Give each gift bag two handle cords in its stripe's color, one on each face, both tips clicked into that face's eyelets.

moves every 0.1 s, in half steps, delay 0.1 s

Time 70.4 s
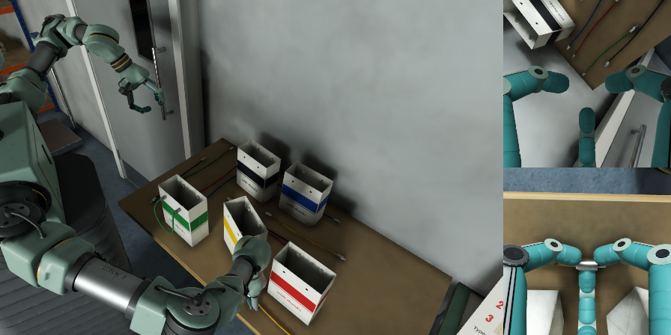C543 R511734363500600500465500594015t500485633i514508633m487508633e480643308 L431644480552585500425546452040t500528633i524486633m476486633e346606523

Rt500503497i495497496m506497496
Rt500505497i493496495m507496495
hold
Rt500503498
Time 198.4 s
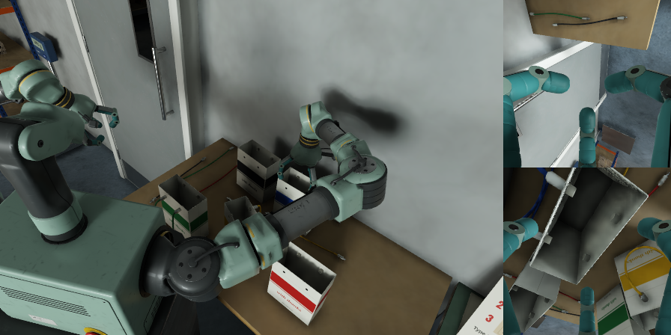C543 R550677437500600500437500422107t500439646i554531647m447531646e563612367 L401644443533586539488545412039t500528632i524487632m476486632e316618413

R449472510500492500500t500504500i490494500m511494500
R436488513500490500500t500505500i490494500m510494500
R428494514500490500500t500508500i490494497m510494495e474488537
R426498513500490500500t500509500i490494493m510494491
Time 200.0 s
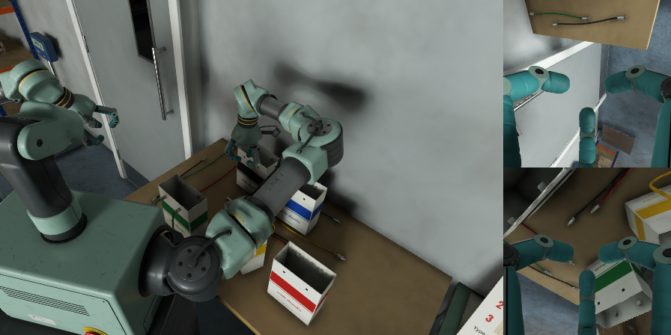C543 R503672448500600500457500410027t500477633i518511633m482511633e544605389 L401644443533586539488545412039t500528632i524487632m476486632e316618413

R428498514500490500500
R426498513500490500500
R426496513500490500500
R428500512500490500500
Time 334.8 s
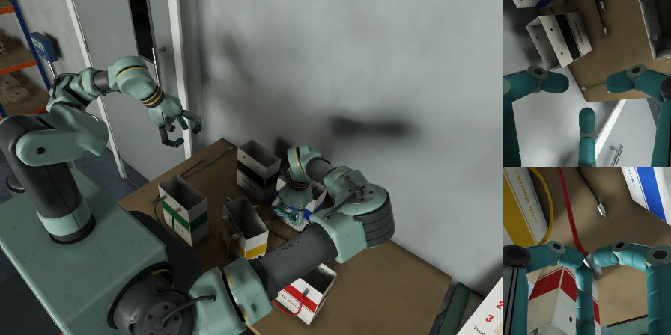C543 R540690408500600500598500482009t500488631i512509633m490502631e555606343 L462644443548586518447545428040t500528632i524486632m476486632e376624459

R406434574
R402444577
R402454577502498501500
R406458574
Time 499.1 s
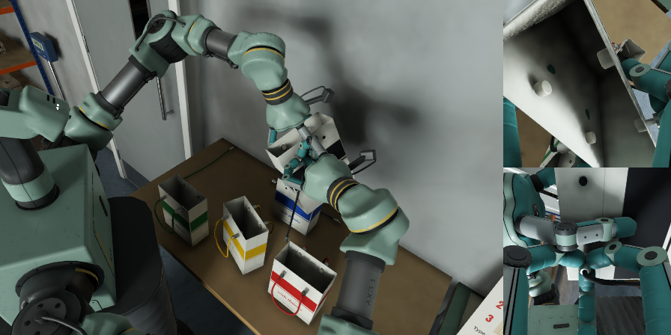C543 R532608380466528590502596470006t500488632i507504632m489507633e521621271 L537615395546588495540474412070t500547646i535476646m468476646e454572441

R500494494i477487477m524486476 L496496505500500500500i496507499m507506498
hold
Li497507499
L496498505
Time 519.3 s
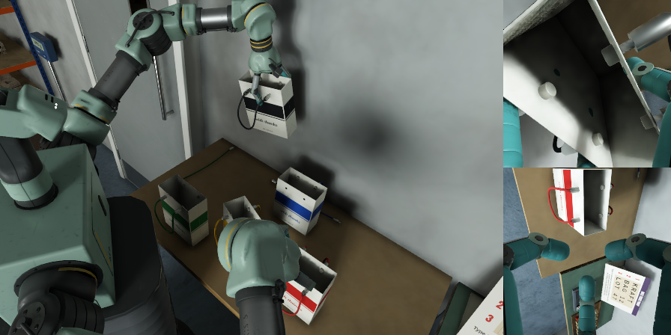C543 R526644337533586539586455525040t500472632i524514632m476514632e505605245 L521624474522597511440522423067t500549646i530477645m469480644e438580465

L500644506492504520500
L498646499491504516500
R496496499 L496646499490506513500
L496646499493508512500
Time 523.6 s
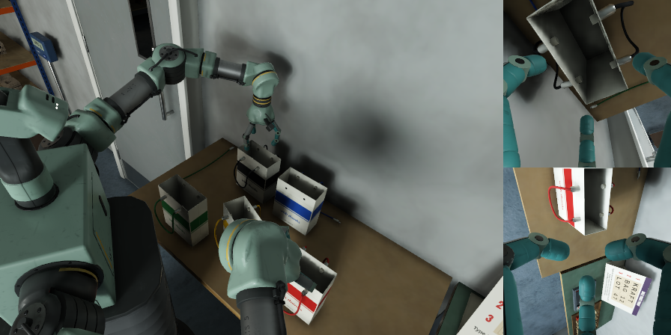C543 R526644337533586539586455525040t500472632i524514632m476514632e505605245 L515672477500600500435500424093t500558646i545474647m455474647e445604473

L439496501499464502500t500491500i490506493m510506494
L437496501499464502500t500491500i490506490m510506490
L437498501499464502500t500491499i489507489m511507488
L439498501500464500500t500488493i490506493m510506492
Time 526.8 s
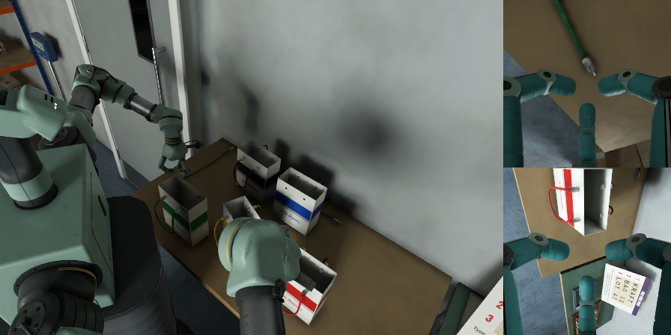C543 R526644337533586539586455525040t500472632i524514632m476514632e505605245 L440720481500600500576500435026t500521633i518490633m482490632e376631489

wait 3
L501496498
hold
L501496498
hold
hold
L500504500
L500516500e514506502
L502536501500502500500e523510503
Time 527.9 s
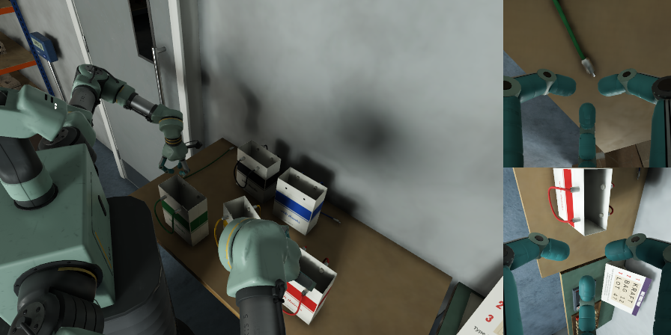C543 R526644337533586539586455525040t500472632i524514632m476514632e505605245 L440720481500600500576500435026t500521633i518490633m482490632e377631489

L502552501e531514504
L502558501500504500500e535516503
L502554501t500495500i496502500m504502500e535512505
L499542497t500494500
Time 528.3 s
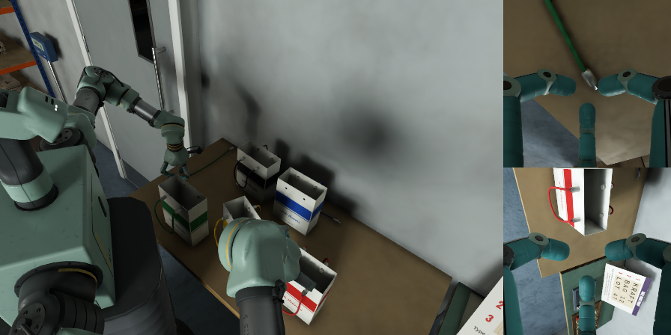C543 R526644337533586539586455525040t500472632i524514632m476514632e505606245 L441728481500600500575500434026t500521633i518490633m482490632e381633490

L499528497i496503500m504502500
Lt500496500i496503500m504502500
L498504499t500496500i496503500m504502500
L498500499t500500499i499501499m501501499
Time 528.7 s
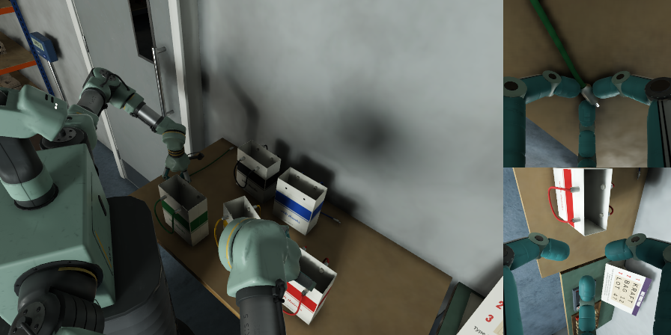C543 R526644337533586539586455525040t500472632i524514632m476514632e505605245 L441734481500600500574500433016t500515633i514492633m486491633e384634490

Lt500497498i495503497m505503497
Lt500495496i492504495m508505495
Lt500494497i492505495m508505495
hold
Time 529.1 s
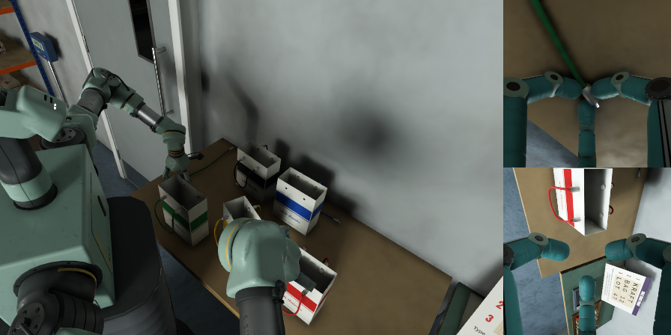C543 R526644337533586539586455525040t500472632i524514632m476514632e505605245 L441734481500600500574500433014t500514632i512493632m487492632e384634490

L498498499
L501492503
L506482507
L517460517503500499500t500495497i496504497m503504498
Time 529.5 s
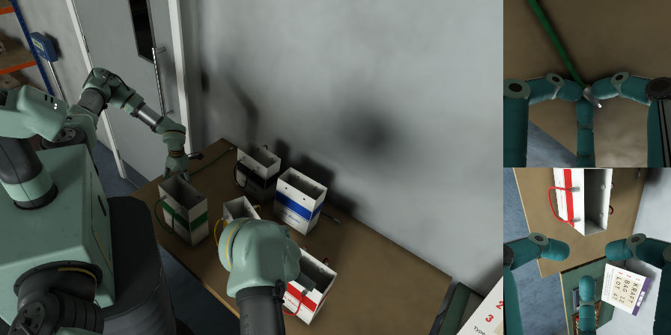C543 R526644337533586539586455525040t500472632i524514632m476514632e505605245 L441734482500600500574500433010t500514632i510492632m491492631e384634490

L527438528t500496498i497504498m502504499
L541416542
L549402554503500499500t500495498
L559396562505500498500i498503498
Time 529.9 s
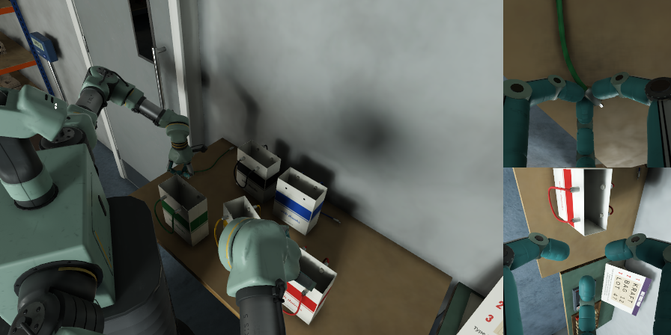C543 R526644337533586539586455525040t500472632i524514632m476514632e505605245 L446725486501600501574500433009t500514632i509493631m491492632e383632490

L564396567506500496500
L567400568509500495500
L568404573509500493500
L570408573512500492500
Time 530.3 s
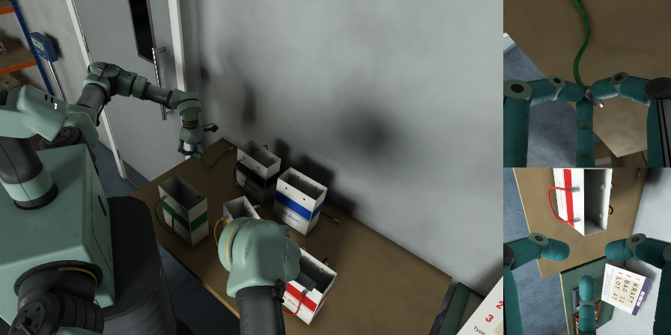C543 R526644337533586539586455525040t500472632i524514632m476514632e505605245 L456708498503600503574500433009t500514633i509492631m491492632e387629491

L571412576512500492500e560466500
L575416577514500491500e567466499
L576420580514500491500e571466496
L573422577517500490500e571468494
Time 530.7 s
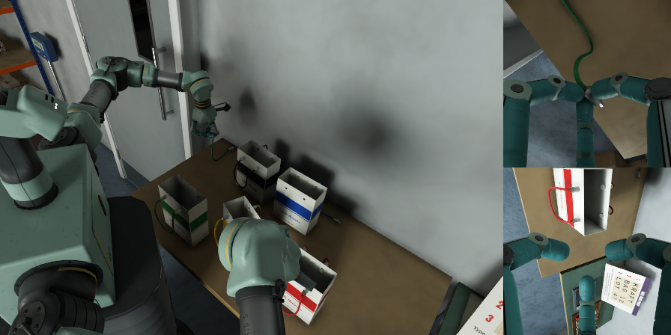C543 R526644337533586539586455525040t500472632i524514632m476514632e505605245 L469693511507599510574501433009t500514632i509492631m491492632e396623491

L567420570517500490500
L551414555517500490500
L536402538515500489500
L519390516515500489500
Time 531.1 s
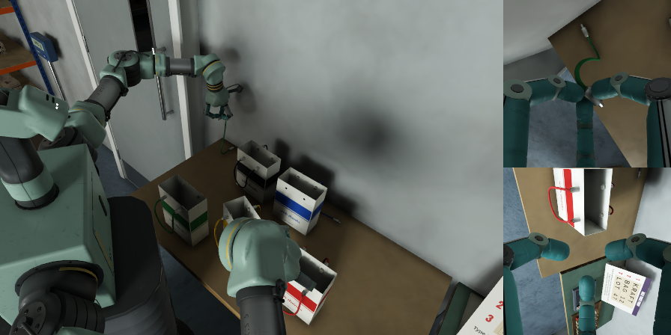C543 R526644337533586539586455525040t500472632i524514632m476514632e505606245 L481680524513597519575503433009t500514632i509492631m491492632e407618490

L509382499513500490500
L504378480512500492500
L506376468507500492500
L510376452506500491500
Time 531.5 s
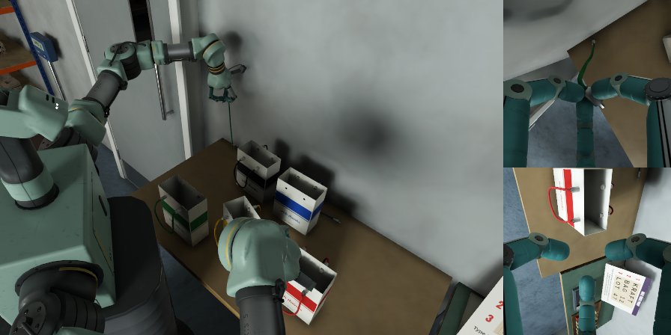C543 R526644337533586539586455525040t500472632i524514632m476514632e505605245 L484661526519595526575503434008t500513632i508493631m491492632e406611489

L515376441501500492500
L518376428499502493500
L521376416497502492500
L524374402494502493500
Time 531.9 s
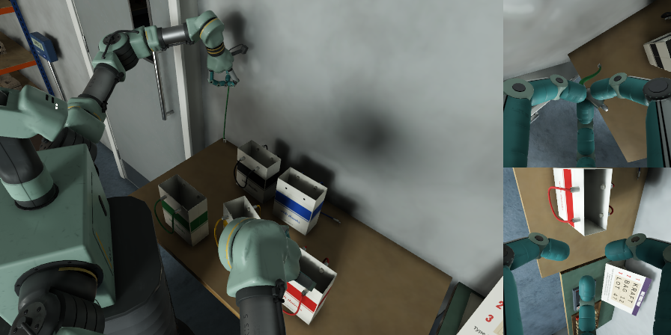C543 R526644337533586539586455525040t500472632i524514632m476514632e505605245 L487640518524593528575501434008t500513632i508495630m490492632e406602487

L527376390490502492500
L532376377488502493500
L535382370486502492500
L538396362483504495500
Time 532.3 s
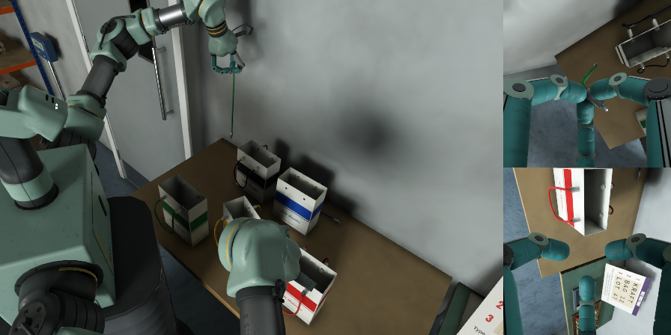C543 R526644337533586539586455525040t500472632i524514632m476514632e505605245 L492619500529593523574494433008t500513632i508495630m490492632e410591482

L538418362480504496500
L538446362477504497500
L537468364475504498500
L536486363472504500500
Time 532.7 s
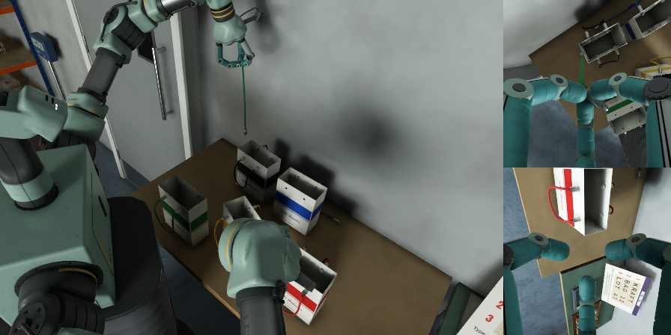C543 R526644337533586539586455525040t500472632i524514632m476514632e505605245 L499603476531594512572485432008t500513632i508495630m490492632e418581474

L537494364471506501500
L537498364471504501500
L537498364471504501500
L536498362471504501500
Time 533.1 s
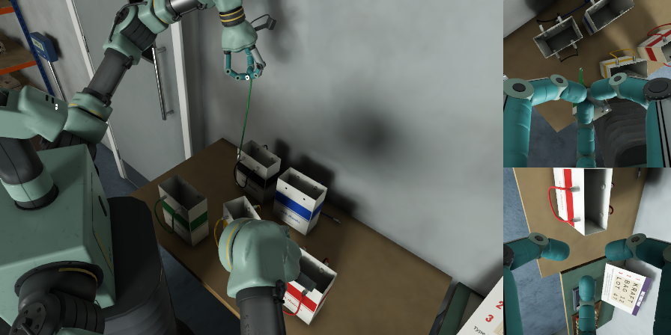C543 R526644337533586539586455525040t500472632i524514632m476514632e505605245 L506602452531595496570474434008t500513632i508495630m490492632e428579470

L536498363472506500500
R497498501 L536498363472506500500
R497500507498498499500 L537500366470504499500
R496506522497496497500 L537498366472504500500
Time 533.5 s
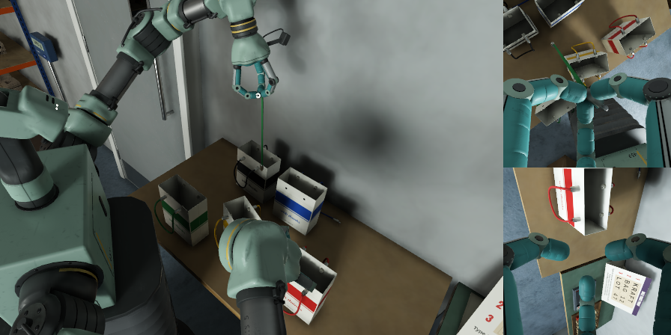C543 R526644337533586539586455525040t500472632i524514632m476514632e505605245 L513602428530593480569464437008t500513632i508495630m490492632e439581465

R494512541495492496500 L537500370472504500500
R495520567494488493500 L533498380474504500500
R495526587492486493500 L529498391476504501500t500496498i498501500m504504497
R494532601491482490500 L525498406478504500500
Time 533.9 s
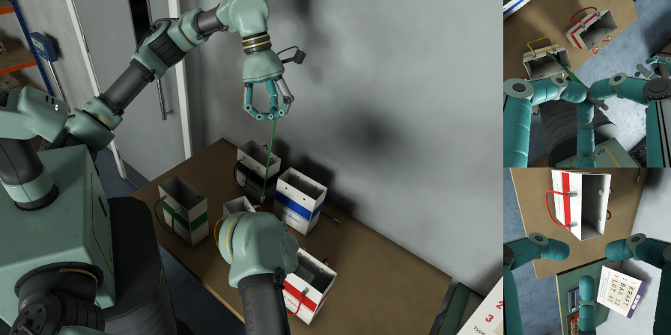C543 R526646343533586538584454530040t500472632i524514632m476514632e508604251 L520602404529589465568455442008t500513632i508495630m490492632e450584458

R491534608489482489500 L522498418481504499500
R490536610489480489500 L517498431484502498500
R491534608489480489500 L512498442487502499500
R492532600491482490500 L507498455489500500500
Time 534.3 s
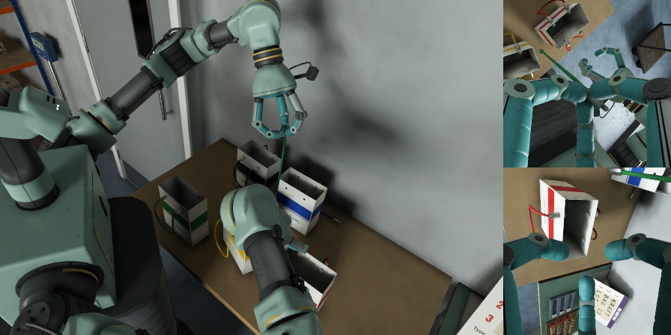C543 R525652361534587536577452541040t500472632i524514632m476514632e517602270 L524602388528584454566448446007t500512632i508495631m490492633e458587452

R493528588492484493500 L505498465
R494520564496488494500 L502498479494500500500
R494512541497492497500 L500498489
R496504520499496497500
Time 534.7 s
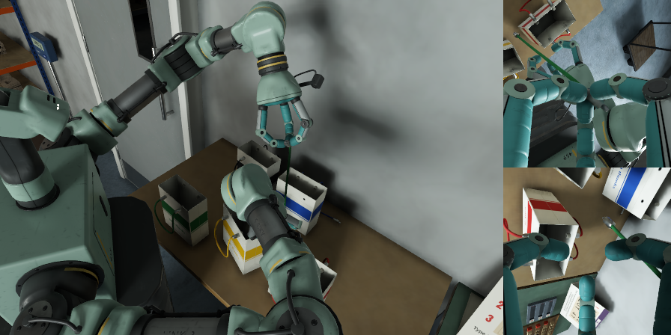C543 R525658377535587535570451551040t500472632i524514632m476514632e521602288 L526602382528582450566446448007t500512632i508495631m490492633e461588449

hold
hold
L496498499
hold
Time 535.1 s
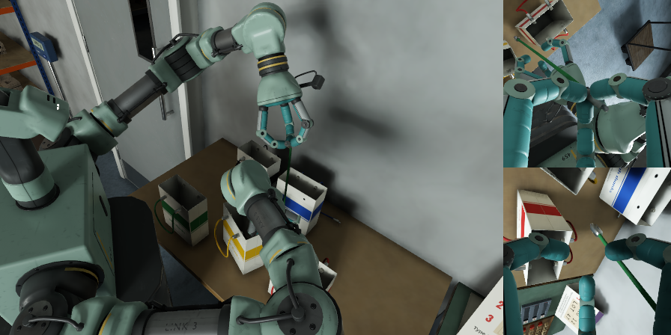C543 R524659379535587535569451553040t500472632i524514632m476514632e521602291 L526602381528581449566445449007t500512632i508495631m490492633e462589449

hold
hold
L496498500i498500498m504505496
L494498500
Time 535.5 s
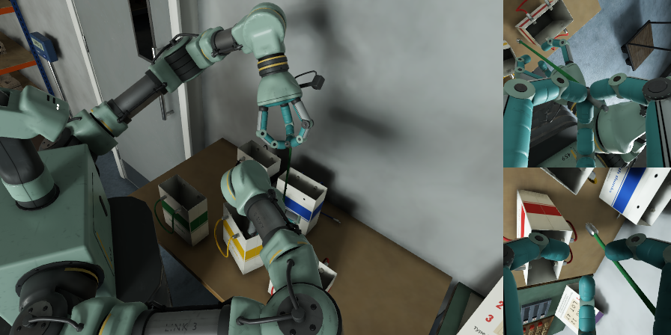C543 R524659379535587536569450553040t500472632i524514632m476514632e521602291 L526602381528581449566445449007t500512632i508495631m490492633e462589449

hold
hold
hold
hold
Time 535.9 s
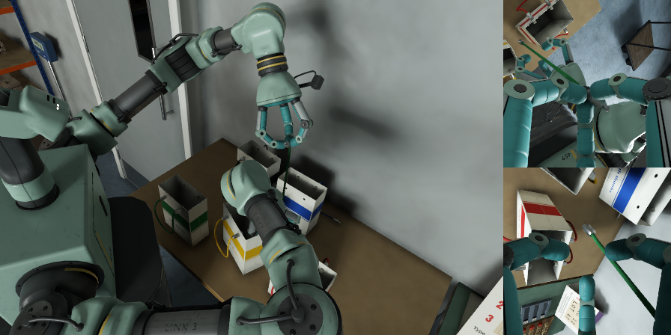C543 R524659379535587536569450553040t500472632i524514632m476514632e521602291 L526602381528581449566445449007t500512632i507495630m490492633e461589450

hold
hold
hold
hold
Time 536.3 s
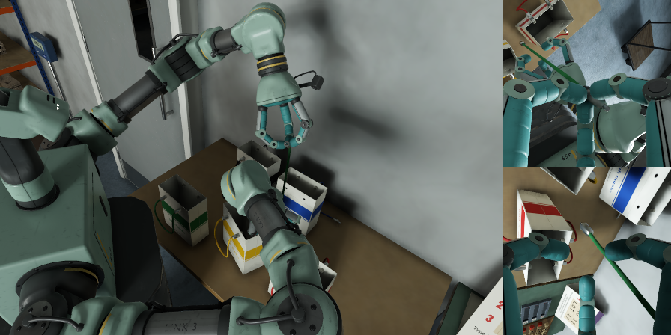C543 R524659379535587536569451553040t500472632i524514632m476514632e521602290 L526602381528581449566445449007t500512632i507495630m490492633e461589449

Li500501500m504506496
hold
hold
hold
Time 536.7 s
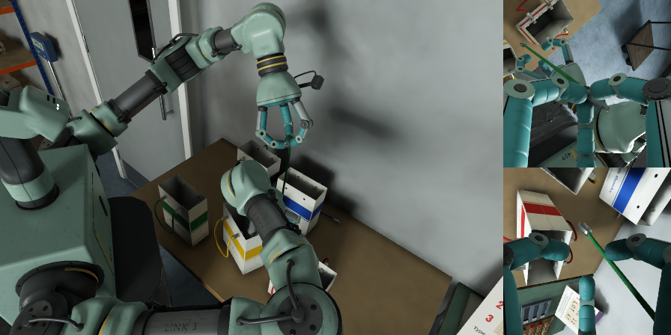C543 R524659379535587536569450553040t500472632i524514632m476514632e521602290 L526602381528581449566445449007t500512632i507495630m490492633e461589449

hold
hold
hold
hold
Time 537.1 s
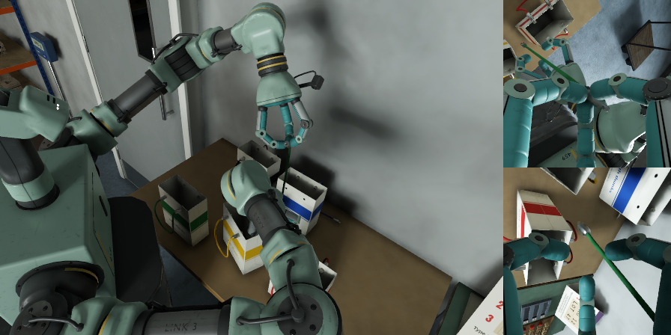C543 R524659379535587536569450553040t500472632i524514632m476514632e521602290 L526602381528581449566445449007t500512632i507496630m490492633e461589449

hold
hold
hold
hold
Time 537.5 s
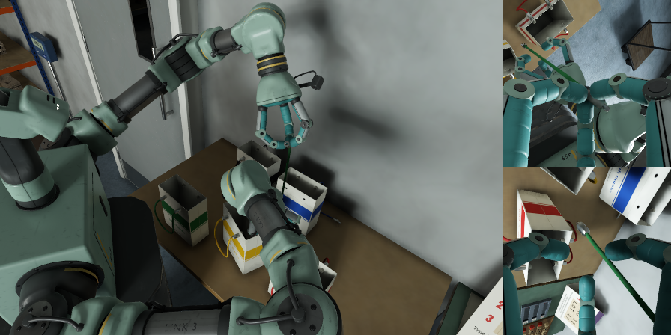C543 R524659379535587536569450553040t500472632i524514632m476514632e521602290 L526602381528581449566445449007t500512632i507496630m490492633e461589449

hold
hold
hold
hold
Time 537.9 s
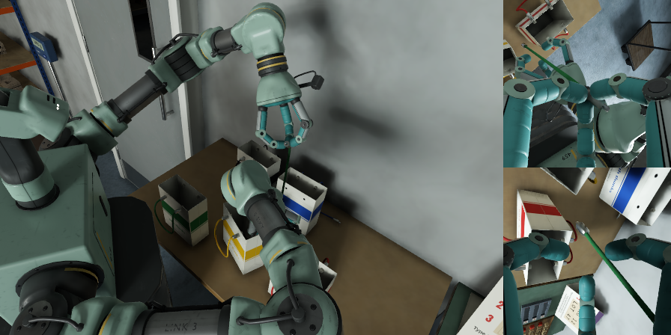C543 R524659379535587536569450553040t500472632i524514632m476514632e521602290 L526602381528581449566445449007t500512632i507496630m490492633e461589449

hold
hold
hold
hold
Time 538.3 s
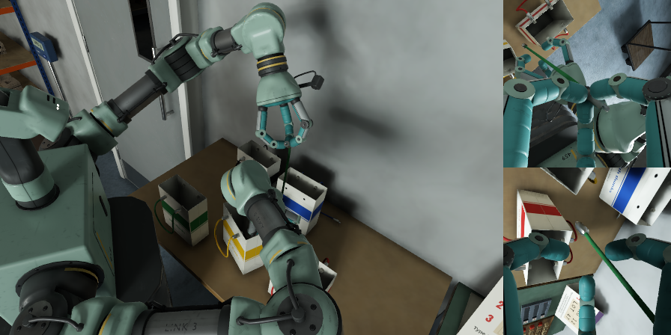C543 R524659379535587536569450553040t500472632i524514632m476514632e521602290 L526602381528581449566445449007t500512632i507496630m490492633e461589449

hold
hold
Li500499501
hold
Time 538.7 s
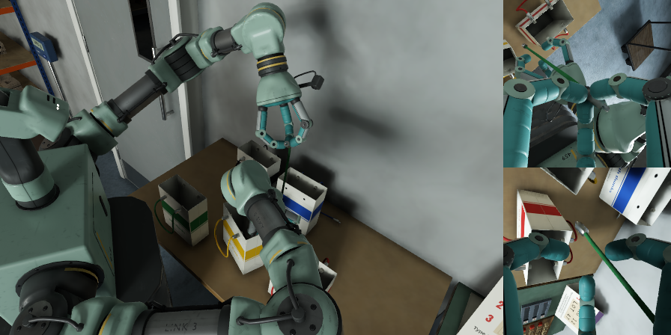C543 R524659379535587536569450553040t500472632i524514632m476514632e521602290 L526602381528581449566445449007t500512632i507496630m490492633e461589449

hold
hold
hold
hold
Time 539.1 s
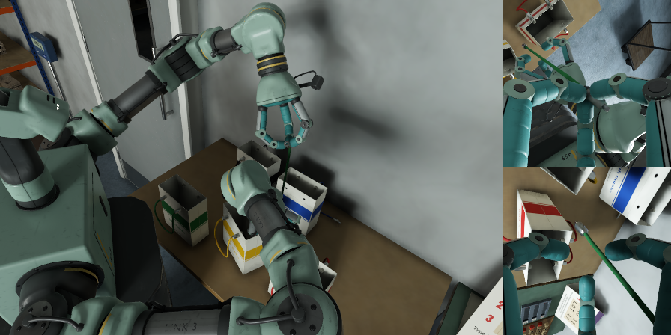C543 R524659379535587536569450553040t500472632i524514632m476514632e521602290 L526602381528581449566445449007t500512632i507495631m490492633e461589449

hold
hold
hold
hold
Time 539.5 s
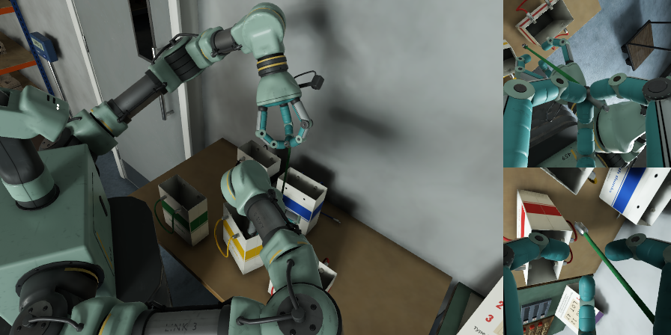C543 R524659379535587536569450553040t500472632i524514632m476514632e521602290 L526602381528581449566445449007t500512632i507495631m490492633e461589449

hold
Li500501500
hold
hold
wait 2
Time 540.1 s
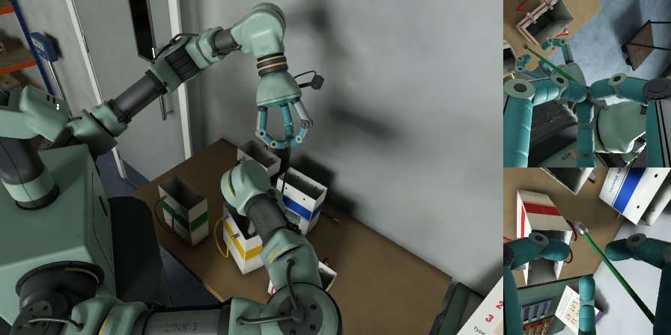C543 R524659379535587536569450553040t500472632i524514632m476514632e521602290 L526602381528581449566445449007t500512632i508495631m490492633e461589449

hold
hold
hold
hold
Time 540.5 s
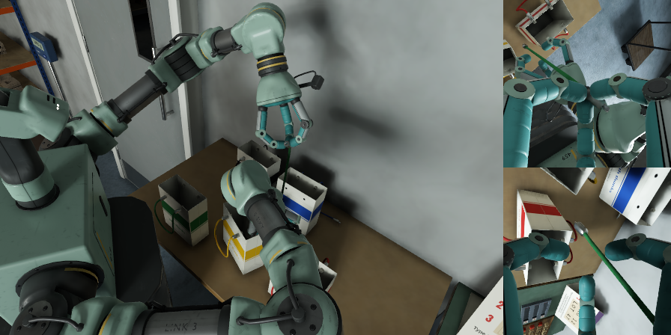C543 R524659379535587536569450553040t500472632i524514632m476514632e521602290 L526602381528581449566445449007t500512632i508495631m490492633e461589449

hold
hold
hold
hold
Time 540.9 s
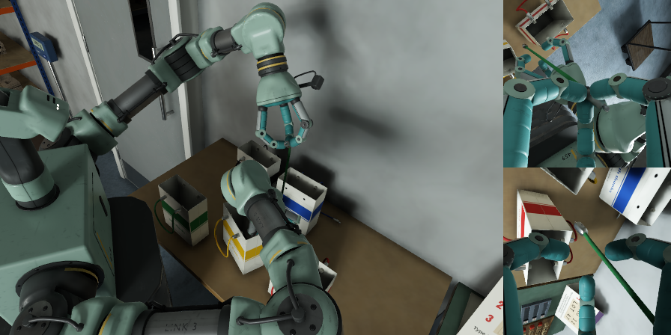C543 R524659379535587536569450553040t500472632i524514632m476514632e521602290 L526602381528581449566445449007t500512632i508495631m490492633e461589449

Li499500499
hold
hold
hold
